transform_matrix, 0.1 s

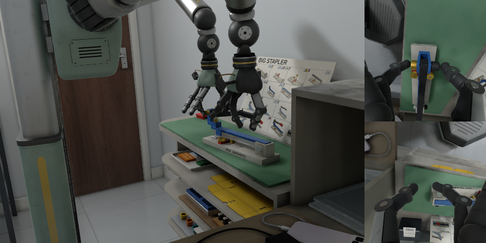R 423 -264 945, 0 0 -100, -42 91 0, 25, tips 0 -22 145, 23 103 129, 0 21 147, -23 102 129. L 450 84 908, 0 0 -100, 96 29 0, 54, tips 0 38 145, 23 -102 130, 0 -34 147, -23 -103 129. Base. Camera 30 -1125 1203, 24 94 -25, 96 -26 -6
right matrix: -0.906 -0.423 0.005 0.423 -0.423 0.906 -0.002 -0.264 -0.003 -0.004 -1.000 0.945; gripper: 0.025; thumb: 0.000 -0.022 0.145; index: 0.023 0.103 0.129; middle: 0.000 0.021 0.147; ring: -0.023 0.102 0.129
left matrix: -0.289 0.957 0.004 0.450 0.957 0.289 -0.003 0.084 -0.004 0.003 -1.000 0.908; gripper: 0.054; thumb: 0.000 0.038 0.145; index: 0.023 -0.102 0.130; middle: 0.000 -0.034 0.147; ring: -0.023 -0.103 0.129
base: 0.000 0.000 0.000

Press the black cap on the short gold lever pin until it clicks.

right matrix: -0.906 -0.423 0.004 0.423 -0.423 0.906 -0.003 -0.264 -0.003 -0.005 -1.000 0.945; index: 0.023 0.102 0.129; middle: 0.000 0.020 0.147
left matrix: -0.289 0.957 0.003 0.449 0.957 0.289 -0.003 0.084 -0.004 0.002 -1.000 0.908; gripper: 0.032; thumb: 0.000 0.029 0.145; index: 0.023 -0.103 0.129; middle: 0.000 -0.028 0.147; ring: -0.023 -0.103 0.130
